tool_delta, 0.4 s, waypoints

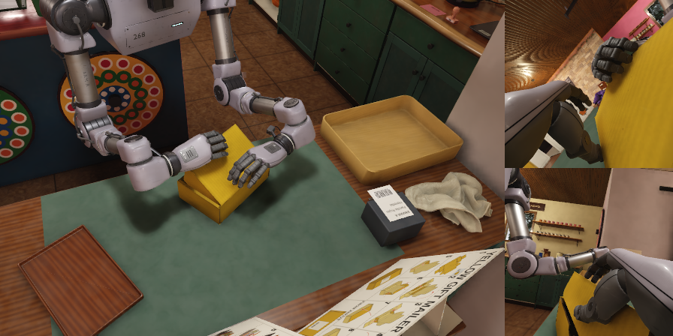R -83 749 806, 40 60 69, 75 -65 14, 52, tips 16 13 125, 23 80 125, 5 80 125, -14 80 122, -35 80 110. L 14 787 713, -49 75 -46, 55 67 50, 77, tips 13 0 124, 25 -92 126, 5 -92 125, -15 -92 122, -37 -91 108. Base. Camera 888, 4 72 69, 100 -5 0

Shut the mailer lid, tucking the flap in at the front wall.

R492503500499500500498t497502500i500498500m500500500r500500500l500500500 L501500500500500499497t504496500i500501500m500500500r500500500l500500500 B500500500
